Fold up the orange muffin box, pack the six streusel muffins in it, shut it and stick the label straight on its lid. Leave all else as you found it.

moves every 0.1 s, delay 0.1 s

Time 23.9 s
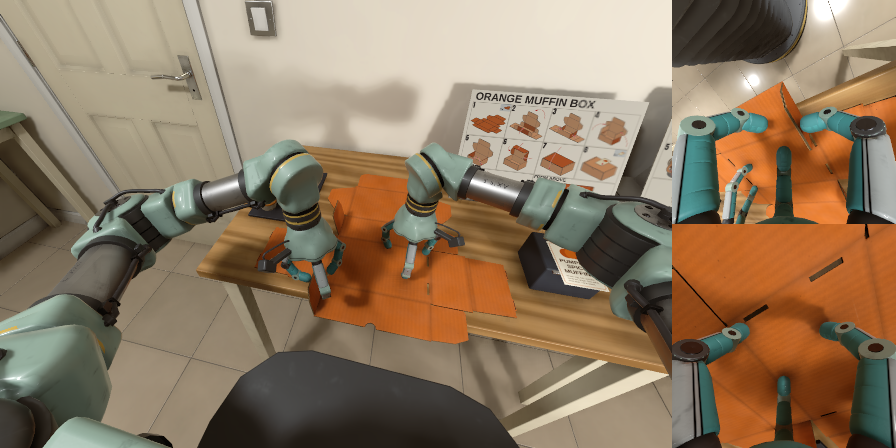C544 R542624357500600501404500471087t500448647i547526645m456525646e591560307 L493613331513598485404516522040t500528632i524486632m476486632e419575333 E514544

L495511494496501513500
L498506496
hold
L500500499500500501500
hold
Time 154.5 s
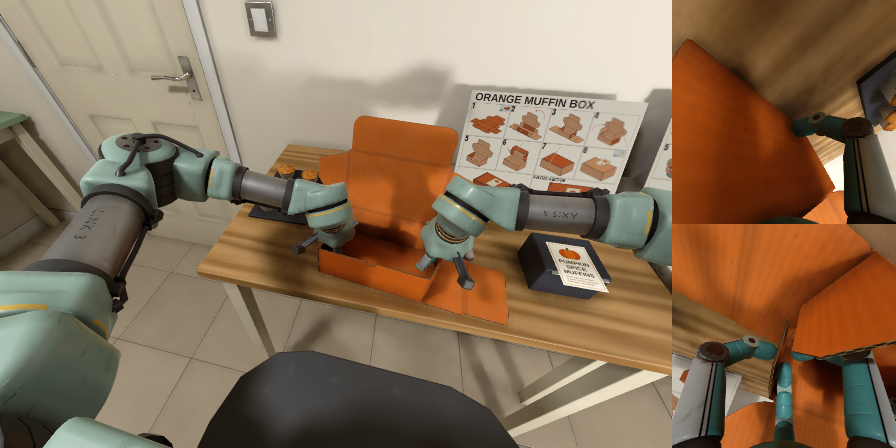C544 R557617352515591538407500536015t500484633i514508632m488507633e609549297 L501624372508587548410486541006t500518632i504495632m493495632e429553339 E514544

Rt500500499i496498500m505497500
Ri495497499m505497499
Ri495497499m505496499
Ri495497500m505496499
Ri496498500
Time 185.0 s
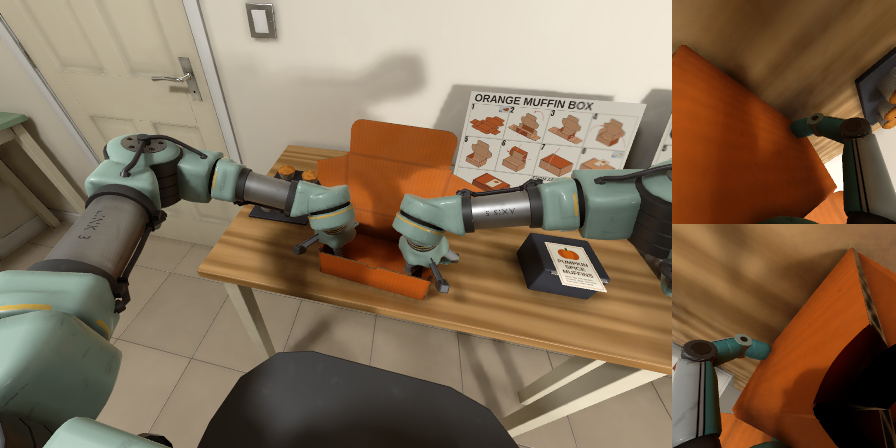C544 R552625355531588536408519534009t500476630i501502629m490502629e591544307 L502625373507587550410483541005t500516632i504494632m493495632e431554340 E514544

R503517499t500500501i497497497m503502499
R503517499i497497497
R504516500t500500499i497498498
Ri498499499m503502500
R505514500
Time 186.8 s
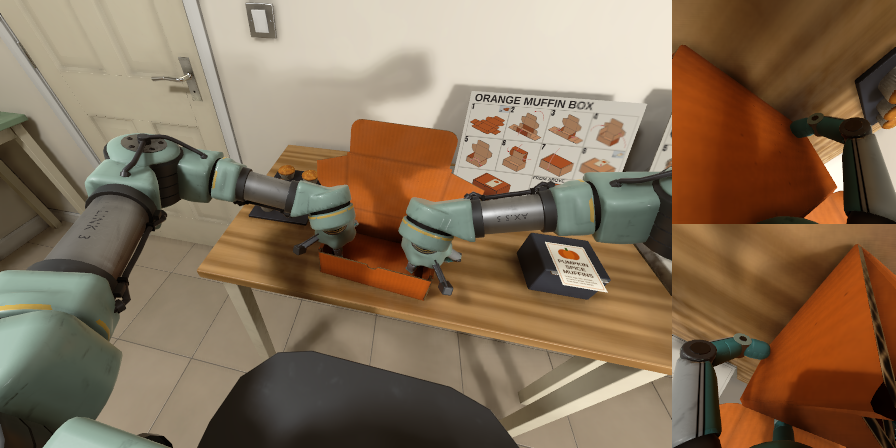C544 R552622355525586545406510533009t500475630i502502630m490505629e598544304 L501625372506587550410483541005t500516632i504494632m493495632e431554340 E514544

R501512500t500496503i502500503m501501504
R502510500
R501500501t500497502m502500503 L500500501500500500500
Rm504498500
Rm505497500
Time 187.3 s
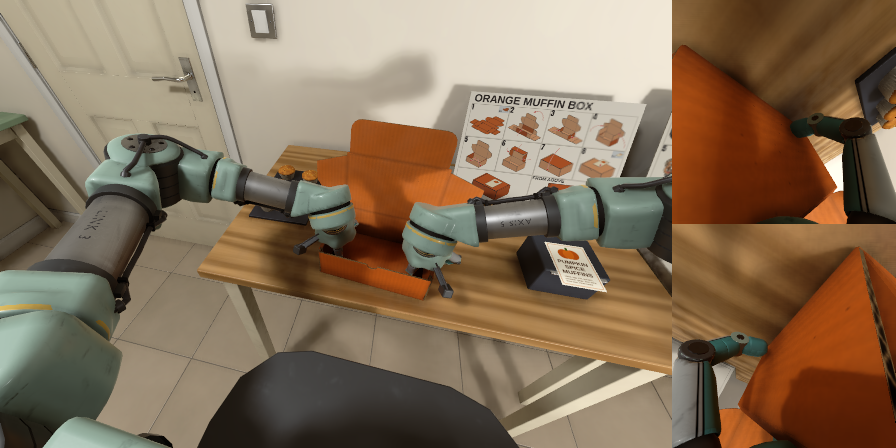C544 R552623355524586545406509532013t500472633i504502632m490505633e598545304 L502625373506587549410484541005t500516632i503494632m493495632e431554341 E514544

R500499500m505497499
Rt500496501i498499498m502499498
Rt500499500i494498496m505498495
R501502498i498500499m504498499 L499503499503499501500
R502506497t500502500 L496513499506496503500
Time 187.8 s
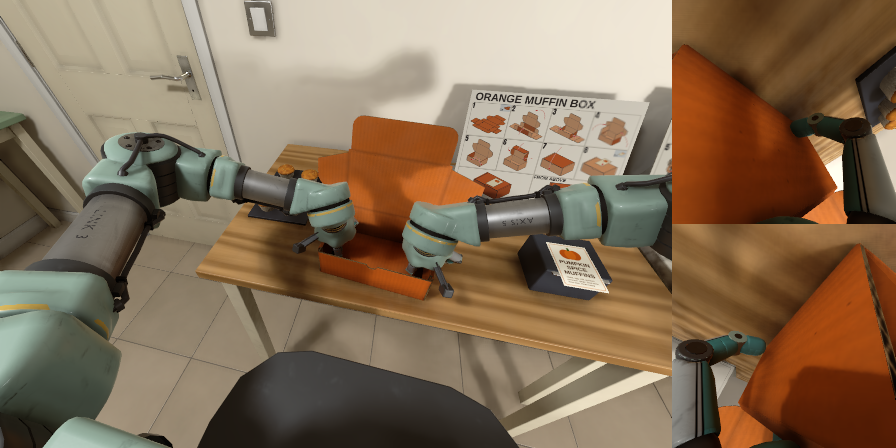C544 R552622354524586546406509532013t500470633i505502633m492504633e597544303 L501624371507587548410484541005t500516632i503495632m493495632e430553339 E514544

R503512495502501499500t500501500 L494521499509493504500
R503515495 L493523499508493504500
R503519496
R503521497i499500499 L494523499
R502522498503500499500t500497501i497499498m504498497 L494523499507494503500
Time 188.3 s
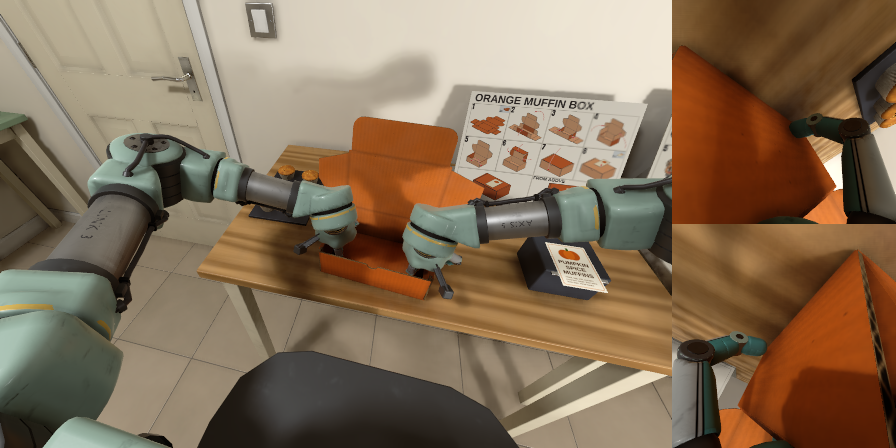C544 R552623355524586545406509533012t500471633i505502633m493503635e598545304 L501625373505586550410482540005t500515632i503493632m493494632e432554340 E514544

Rt500499500i494498495m507496494
Rt500503499i491496493m510495492
Ri491496493m510495492
Rm509496493
Ri492498494m508497493
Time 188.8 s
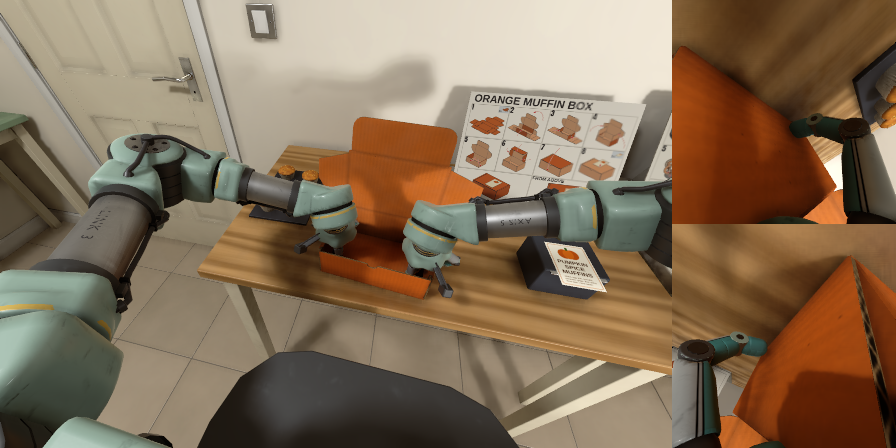C544 R552624355521588542405508532009t500473632i505499632m494501633e598546304 L501625373505586550410482540005t500515632i503493632m493494632e432554341 E514544

R505518499
Ri493498494
Rm507497494
Ri494498494
hold
Rm506498494
Ri494498495
Ri495498495
Rm505498495
hold
Ri496498496
hold
Rm504498496
hold
hold
Ri497498497
hold
hold
Rm503498497
hold
Ri498498497
hold
Rm503499497
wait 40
Lt500486490i481515479m521514480
L494522499t500493495i490508491m511507491
L494521499t500501500i499500500m501500500
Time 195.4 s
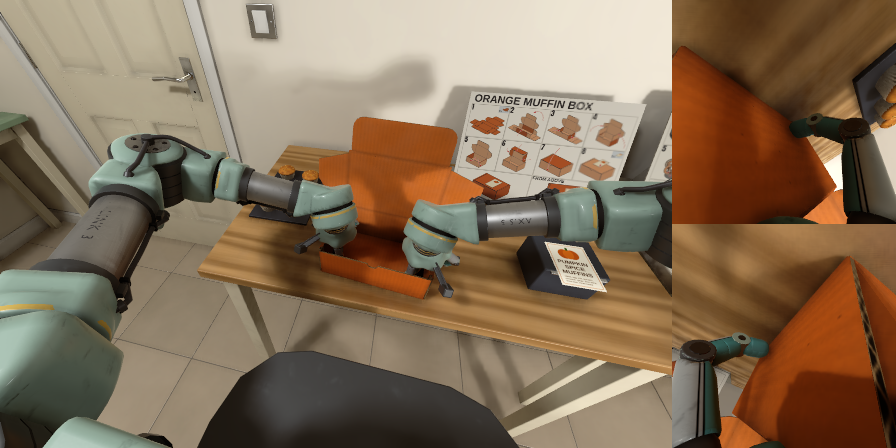C544 R552624355521588542405508532010t500473632i506499629m493499629e599546304 L501625373505586550410481540006t500515632i503493632m493494632e432554341 E514544

L494520499t500502500i501499500m499500500
L495518499t500503500i503499500m498500500
L498513499506497501500t500504500i504500499m498500499
L500507499506499499500i510498500m493499500
L501501498505500498500t500500501i511498500m492499500
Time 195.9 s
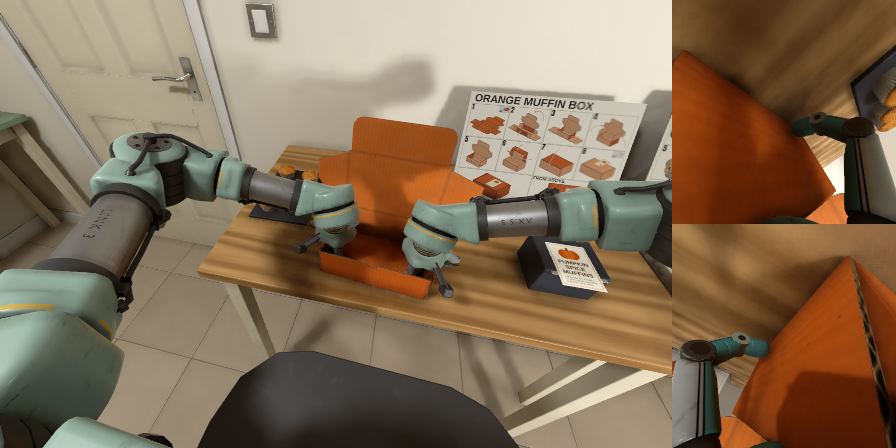C544 R552624354521588542405508531010t500473632i506499629m493499629e599546304 L501625373502587549410481539014t500519632i507490632m489491632e433554341 E514544

L502497498505501498500i511498500
L502496498i510499501m498500500
L502496499i509501501
L501497499i507502501
Li505503501
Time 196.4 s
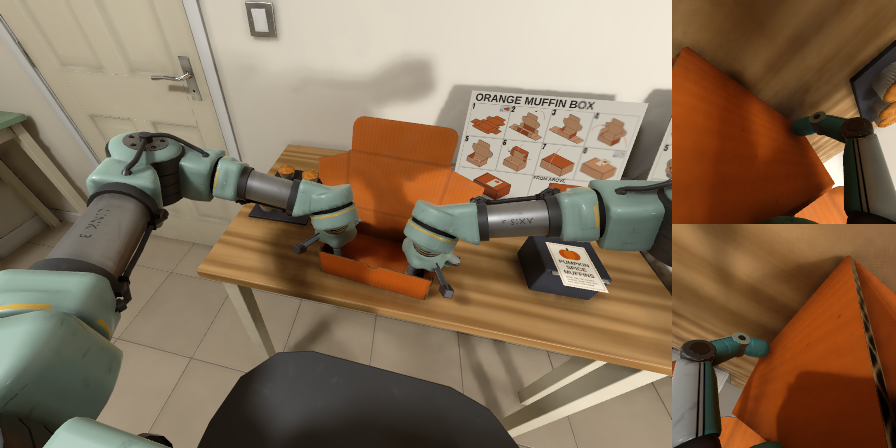C544 R551624354521588542405508531010t500473632i506499629m493499629e599546303 L501624372504586551410481540023t500518633i518489632m484491632e432553340 E514544

Li502503501
hold
Li502500501
Lt500497498i497501498m503502498
Ri498498498 Lt500496498i495502498m505503498
hold
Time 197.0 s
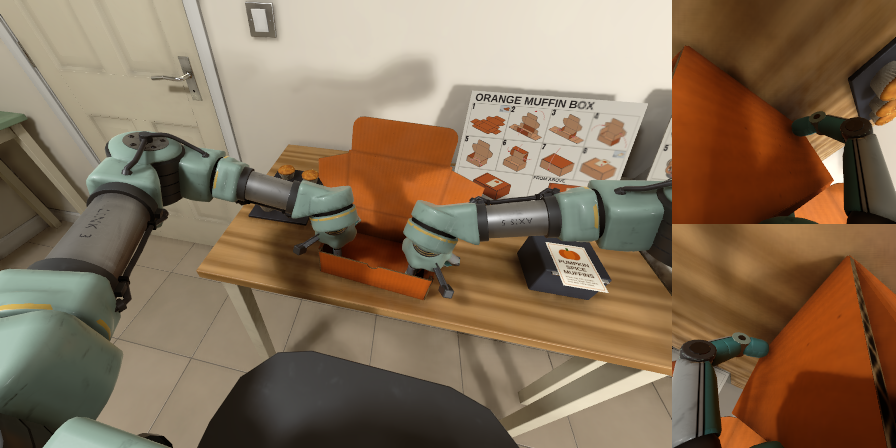C544 R551624354521588542405508531010t500473632i506499629m493499629e598546303 L501623372504585552410481539022t500518632i519490632m484491632e432553340 E514544

Lm502501499
Lt500499500i499501500m500500501
hold
hold
Lt500498500
Lt500499500
Li500501500m499499500
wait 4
Li501501501
hold
Lm499500501
L502499500499498497500t500498499i498502499m502501500
L503497501499495492500m502501499
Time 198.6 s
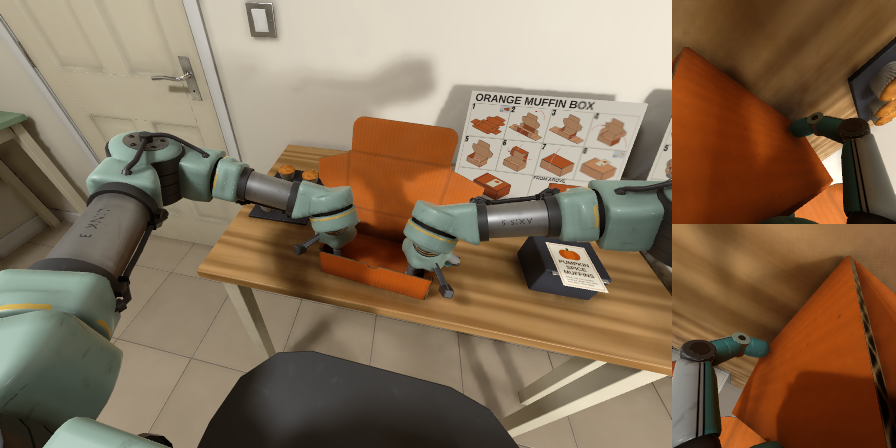C544 R552624354521588542405508531010t500473632i506499629m493499629e599546303 L501623372504585552410481539018t500516633i517490633m486492632e432553340 E514544

L504496501498493489500e488508497
L504499502499494491500e491507498
L504502501e496506499
Ri496499498m504499498 L503508500e501507500
Ri495499498m505499498 L502510499500500499500e502507500
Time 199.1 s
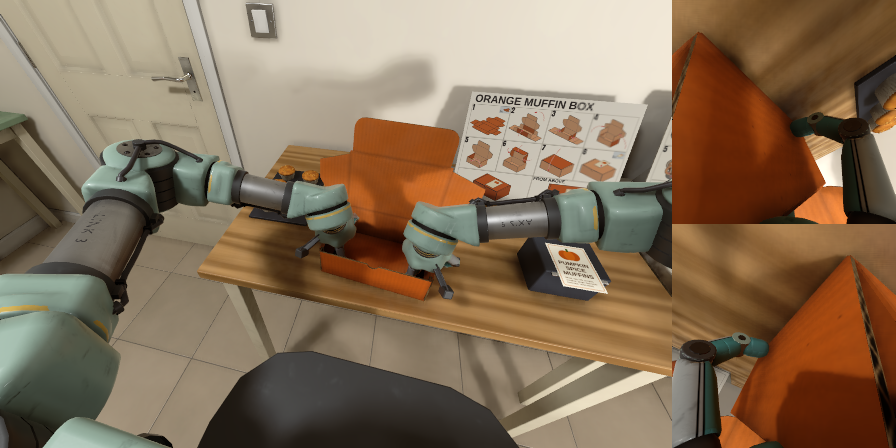C544 R552625354522588542405508532010t500473632i506498628m493499629e599546303 L502624373510585551406491533015t500516633i515491632m488493631e429556339 E514544

Ri494499498m506499498 L502513499t500497498i499501499e503508500
Rm507499497 L502516499m501501500e503510500
Ri493499498 L502519500e504512500
Ri492499497m508499497 L501520500e504513500
Le504513500
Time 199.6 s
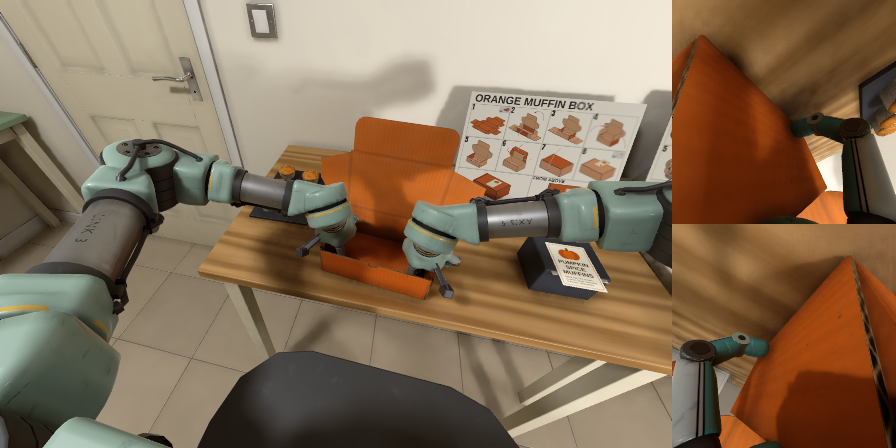C544 R552624355522588542405508532010t500473632i505498630m494499631e599546304 L503624373511587549406492534014t500516632i514492631m489493631e429556340 E514544

Rm509499496
Ri492499496
hold
Ri491499495m509499495
hold
Rm510499495 L502516500
hold
L502517500
Ri490499495 L501519501
L500521501
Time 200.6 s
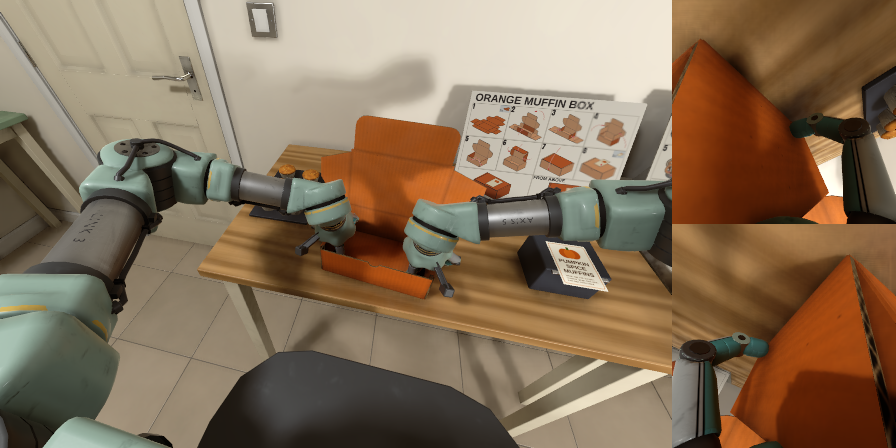C544 R552624355522588542406508532009t500473632i505498632m494499632e599546304 L503624373511587547407493535014t500516632i514492631m489493631e429556340 E514544

L500522501
Rm510499494 L500523501
hold
hold
hold
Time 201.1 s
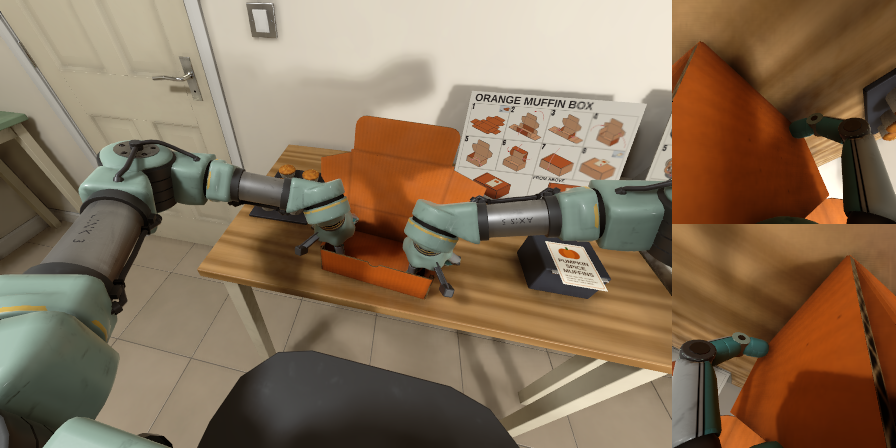C544 R552624355522588542406508532009t500473632i505498632m494499632e599546305 L502625373512588546407494536013t500515631i513492630m489493631e429556340 E514544

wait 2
L501512501507498501500
L501503500507499501500
L503495499
L504488499
L507486498t500497499i500501500m501502499
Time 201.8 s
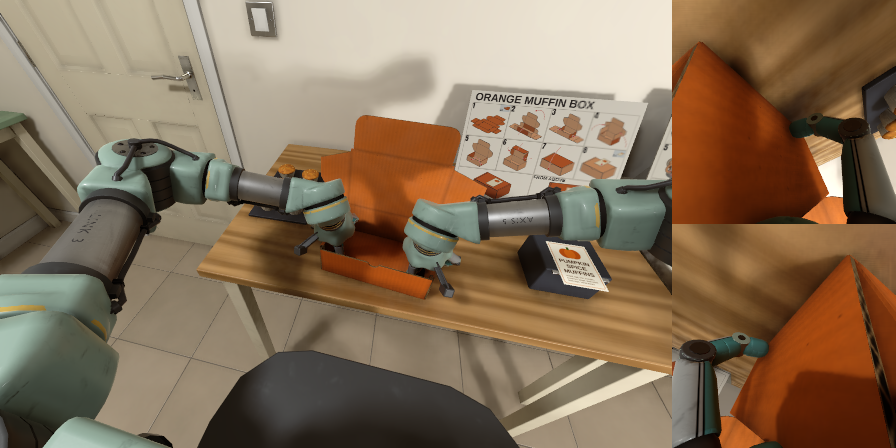C544 R552624354522588542406508532009t500473632i505498632m494499632e599546304 L502624373511587547407493536014t500515632i513492631m489493631e428555339 E514544

L509486498
Lm501501499
Ri490499494 L507495498
Rm510499493 L506501498
L505505498
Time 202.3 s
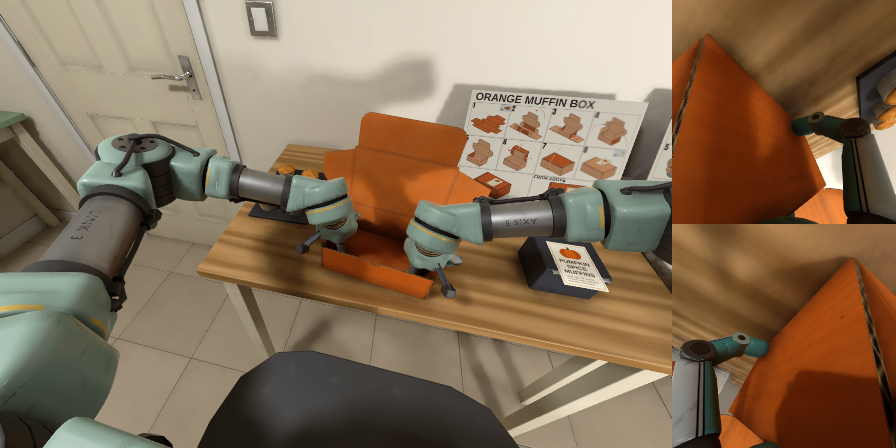C544 R552624354521588542405508531009t500473632i505498632m494499633e600546303 L503621372511586550407492535014t500517634i513493631m490494630e429554339 E514544

L505509498
L505512498
L505513498
L505510498
R502500500500500500500 L502500500500500500500
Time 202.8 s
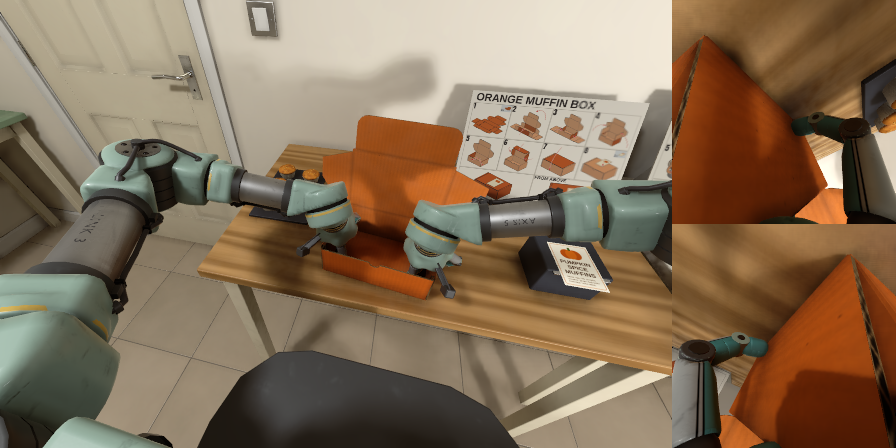C544 R552624354522588542406508532010t500473632i505498632m494499632e600546303 L504623372512586549407493536013t500517634i513493631m490494630e429556339 E514544

hold
hold
hold
Lm500501500
hold
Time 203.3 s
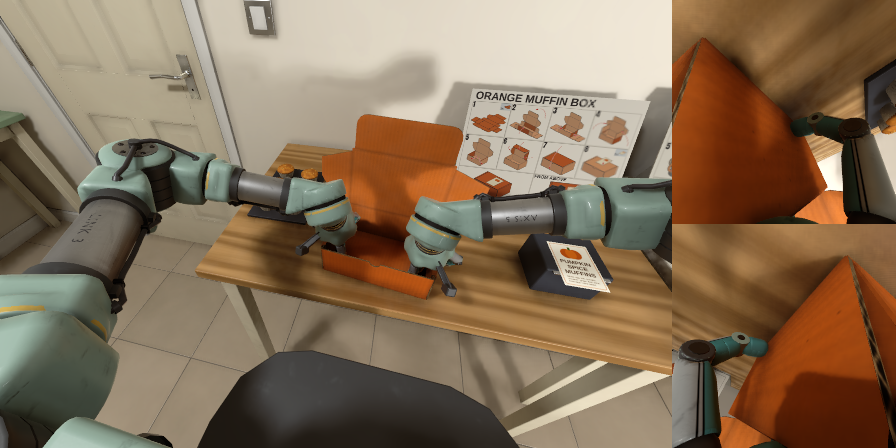C544 R552624353521589541405508531010t500473632i505498632m494499632e599545302 L503623372512586549407493536013t500516633i513492631m490494630e428555338 E514544

R500506499504500499500 L502503497502499501500
R500515499508501497500 L503509495504499501500
R500518499508501497500 L504511494
R500499499499500500500 L500499499499500500500
hold
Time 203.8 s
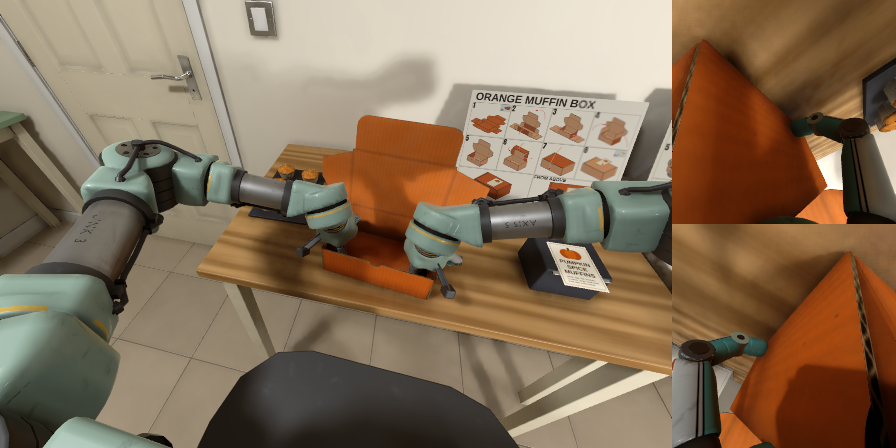C544 R552624354522587544406508532010t500472633i505498632m494499632e599546303 L504623372512586550407492536013t500516633i513493631m490494631e429556339 E514544

Rt500502499 L500498501
Ri491499494
Rm509499493
R499499498i492499494
R499501498m508499494 L501500498502500500500
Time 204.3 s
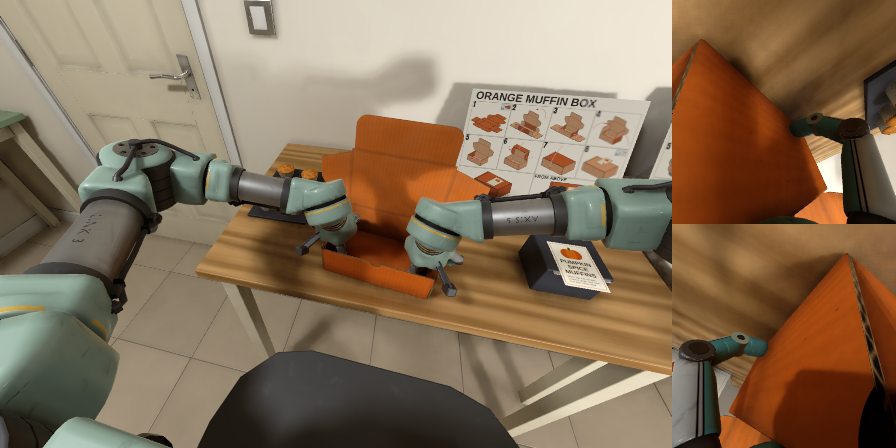C544 R552623353521588542405508532010t500472632i505498632m494498632e599545302 L503623372512587548407493535013t500516633i513492631m490493631e428555338 E514544

R500510498505501498500i493499494m508499494 L502509497503499500500
R500517498507501497500 L504516496505499501500t500498499m499501500
R500517497507501497500m507499494 L504516495
Ri494500495 Lt500497498
Rm506500495 Lm500501500
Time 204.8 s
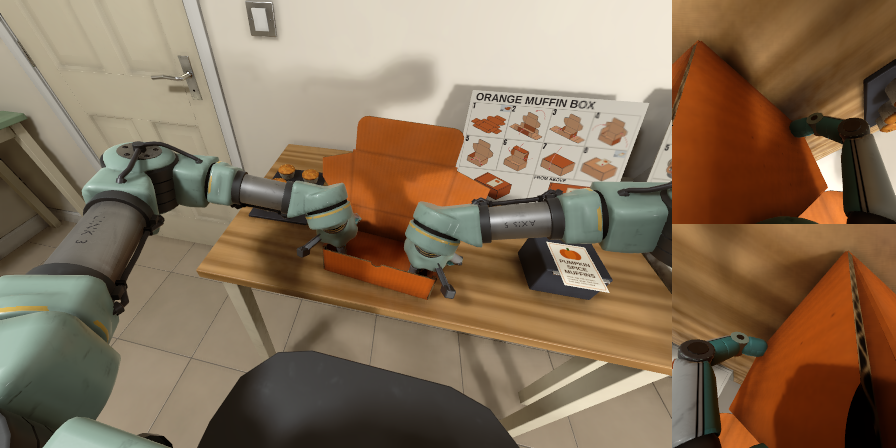C544 R553624354522587543405508532011t500472633i505498630m494498631e600546303 L504624373512586550407492536013t500516633i513492630m490494631e429557339 E514544

hold
Ri495500496
Rm505500496
hold
Ri495500497
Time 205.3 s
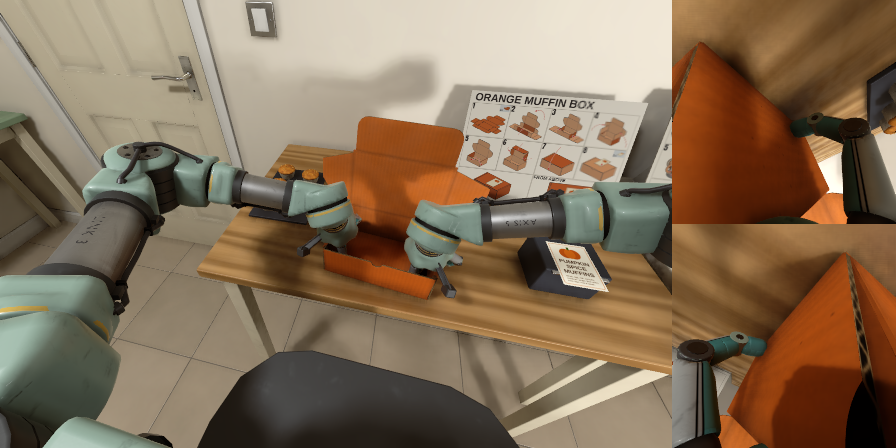C544 R552624354521588543405508531011t500471632i506498629m494498630e600546303 L504624372512587549407493537013t500516632i513492630m490494631e429557340 E514544

Ri496500497
Rm504500497
hold
hold
Lt500496499
Ri497500497
Rm503500497
Ri497500498
hold
hold
hold
Ri498500498
Rm503500498
hold
Rm502500498
hold
hold
hold
hold
Ri498500499
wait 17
R500515501i499498499m501498499 L501511500503498500500t500498499
R500513501t500504499i505501501m496501501 L500507500502498499500t500499500
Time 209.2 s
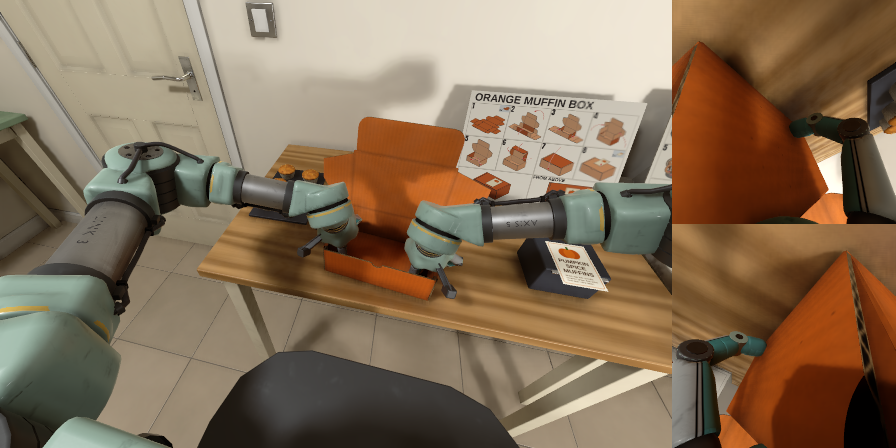C544 R553624354521588543405508531012t500471632i506498627m493498628e600547303 L504624373512586549407493536012t500515632i513492630m490493631e429557340 E514544

R500512501t500506500i514507504m487508504 L500503500t500501500i501500500m499500500
R500511501i516510504m485507503 L500497500t500502500i502499500m498499500
R500510501t500507500i515512504m485511504 L500493500t500503500i504498500m497498500
Rt500508499i507508502m492508502 L500488500t500504500i504498500m496497500
Rt500497501i502505501m499505501 L500480498i503498500m497498500
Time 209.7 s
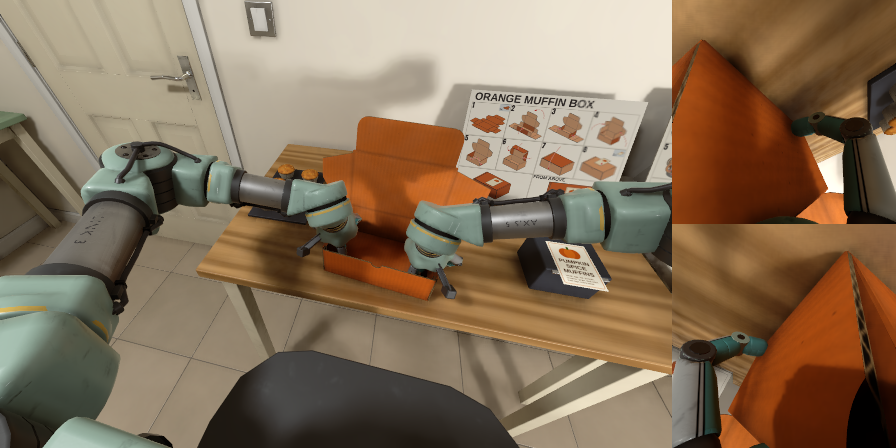C544 R552624354522588543406508532032t500473634i521507631m478507632e599546303 L504623372513586549407494536018t500518633i516491630m488492631e428556339 E514544

R500510500t500496500i497501500m506500498 L499471497501499501500i500499500e500479501
Rt500498499i493499498m510496496 L497458495495500501500t500500499i499501500e498469499
Rt500505496i492498497m509496495 L496448493488501503500i498502500
Rm506497497 L494446492481508505500
Rt500505497i493497498m507497498 L494451491477516508500i499503499
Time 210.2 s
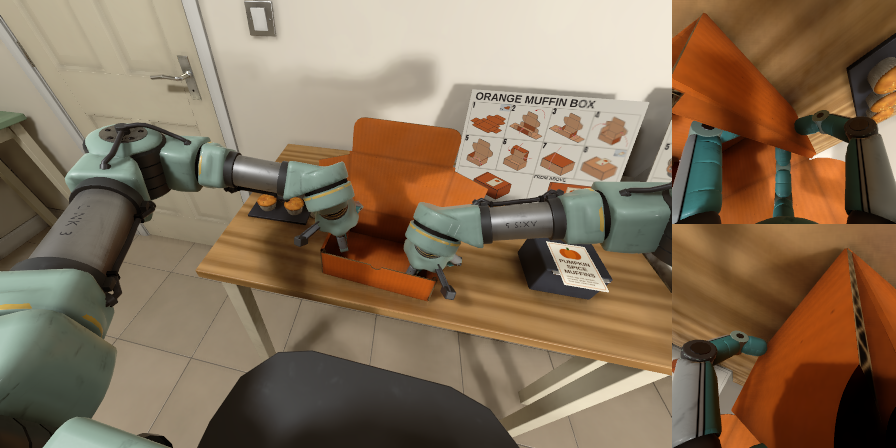C544 R552624353522587544405508531023t500473632i515507629m486507628e599546302 L503610370511589544407494536023t500521633i516489631m485491631e427545338 E514544

Rm506497500 L495460491477525510500i500501500m498499501
Rt500505501i507505505m492505505 L496468491480531511500i502499501m497499501
Rt500505501m490506505 L497474491484535511500
Rt500506501m491506504 L497478492486538511500m498499501
Ri503502501m497503501 L497479492488539511500i501499501
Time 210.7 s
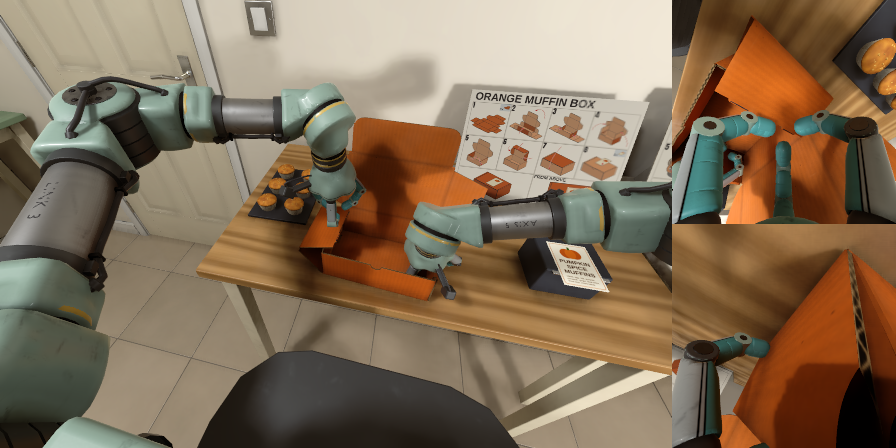C544 R552624353522587544406508532026t500476633i517510632m482509632e599546303 L501596366508598516426495567025t500521632i517490632m483490632e429533337 E514544

L497481493489537510500i501499501m499500501
Rt500504499i501501500 L498486495492527507500
L499492497495516504500
hold
Ri501501501
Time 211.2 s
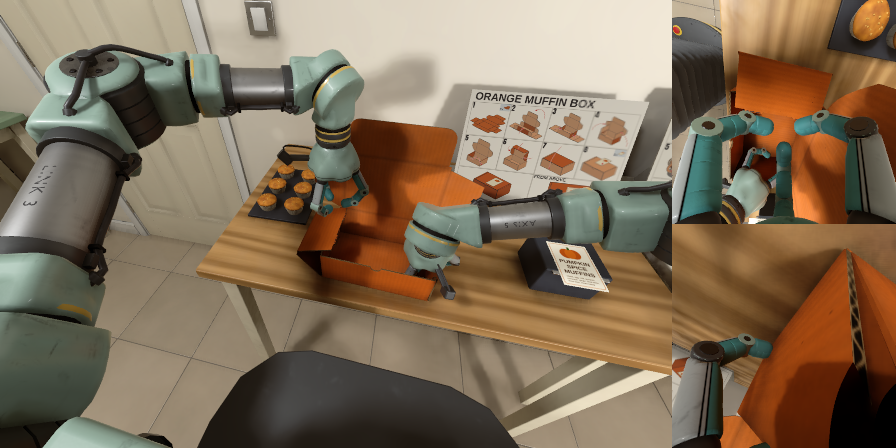C544 R552624353523587544406508532027t500478634i519511632m481511632e599546303 L500590363501600502457498590026t500521632i518489632m482490633e434527337 E514544

Rt500503498
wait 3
L499500500
hold
Rt500503498
hold
L500500500
hold
L500500500
Rt500503498
Ri502501501 L497501501498495497500t500508500i507496500m492496500
L491503503493486493500t500513504i515492507m485491507
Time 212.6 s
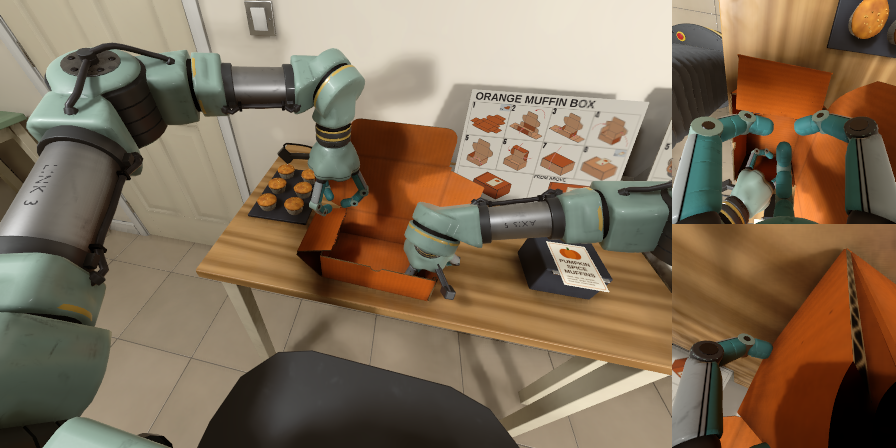C544 R552624353523587544406508532028t500478633i519511632m481511632e599546303 L499591363500600502458499591027t500521632i518489632m482489633e434528337 E514544

L485505505489476488500t500516510i516491511m484491511
L480507507486471485500t500513510m489493509
L479507507485468483500m495497504
L479508507485468482500
L479508507485468482500t500503502
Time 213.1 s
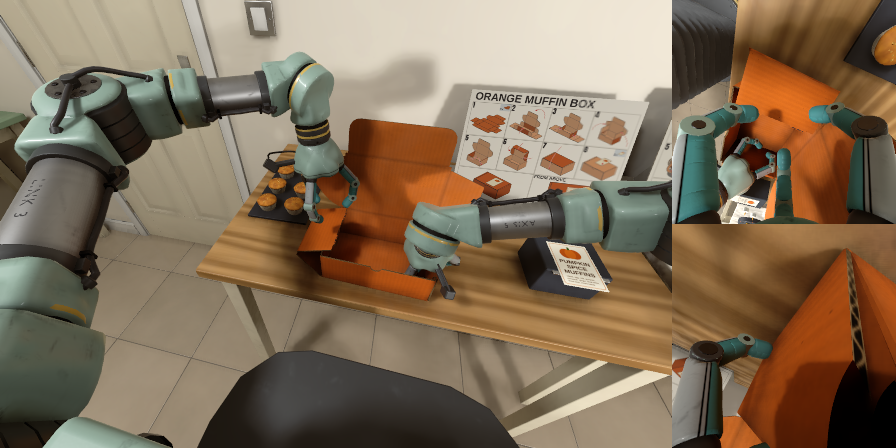C544 R552624353523587544406508532028t500478633i519511632m481511632e599546303 L494593365518598490433520572065t500540643i535480643m465480643e421537336 E514544

L479510507485468482500t500500499
Ri502501502 L479513506484470481500t500500499
L479518506484471479500
L483523505485477478500
L488528503488485479500
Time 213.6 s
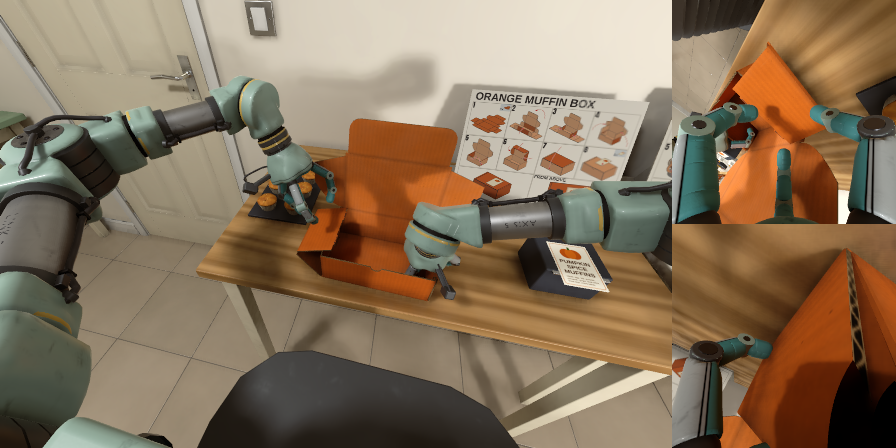C544 R552624353523587544406508532028t500478633i519511633m481511632e599546303 L487598367548586484420551533066t500541643i535480643m465480643e405552330 E514544

Rt500504498 L496528501492492482500
Ri502502501 L503525499495497487500
L509518497498499491500
L515510495499500494500
Ri502502500 L520503494500500499500
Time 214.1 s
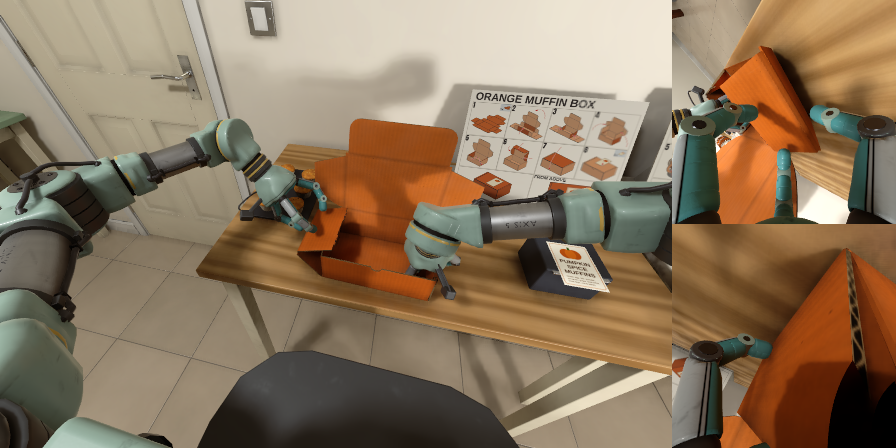C544 R552624353522587544406508532028t500478633i519511633m481511632e599546302 L487606368565573481429568520066t500541643i535480643m465480643e401562327 E514544

L524496493502500507500
L525494493504500514500
L523493493505500518500
L520496494505500518500
L518497494505500518500
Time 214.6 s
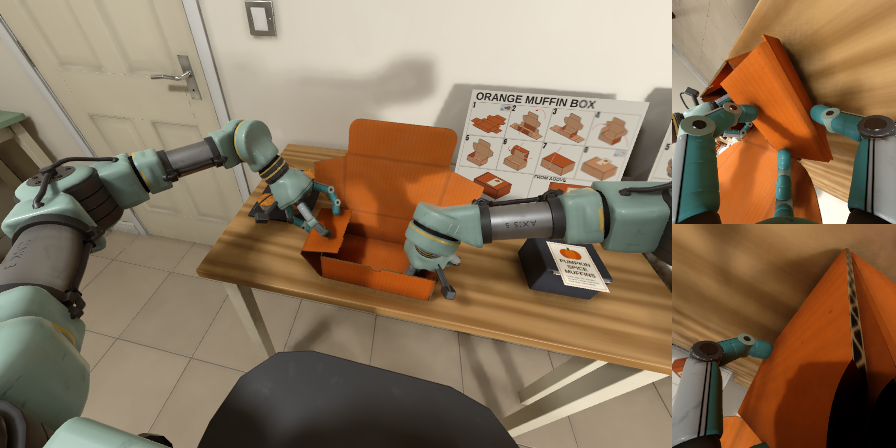C544 R552624353522587544406508532028t500478633i519511632m481511632e599546303 L495606365557581484422559522066t500541643i535480643m465480643e408558331 E514544

L517499495505500518500
L517501495506500520500t500499500
L517503495506500521500
Ri502501501 L516505495506500522500
L513506496506500521500
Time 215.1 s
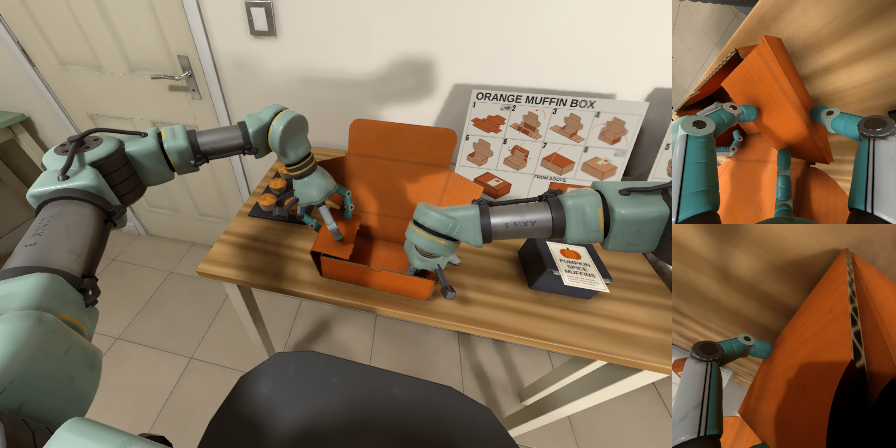C544 R552624353523587544406508532028t500478633i519511632m481511632e599546303 L500607364537592489411539525066t500541643i535480643m465480643e417551336 E514544

L507508498506500518500
L502509499505500516500
L499510500504500515500t500499500
L498509500503500512500
Ri502501502
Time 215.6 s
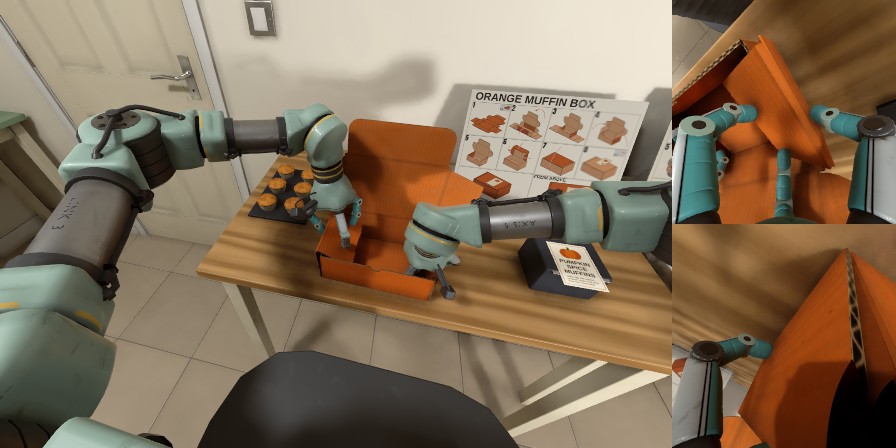C544 R552624354523587544406508532028t500478633i519511632m481511632e599546303 L503610363514599496405514527066t500541643i535479643m465479643e430545339 E514544

L498505500502500504500
Li501501500
Lt500501500
Ri501501501 Li501502499
hold
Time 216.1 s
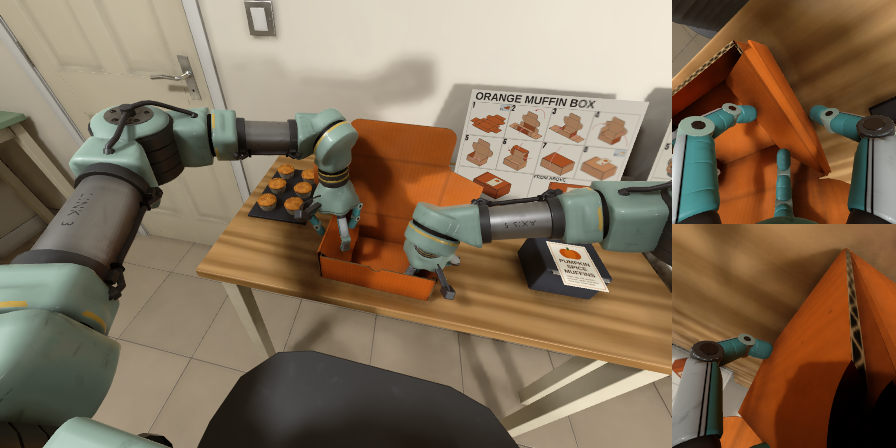C544 R552624353522587544406508532028t500478633i519511633m481511632e599546303 L502612363507600499404507527067t500541643i535478643m465479643e433544340 E514544

L499502500502500500500t500495495i496504494m504503494
L499505501505500500500t500495494i495504494e500499500
L499509502509500500500t500495494i495504494m504503494
L500512503511500500500t500497496i495504494m504503494
Ri501500500 L500513503513500499500i495504495m504502495
Rt500503497 L501512503513500499500i495504497m504502497
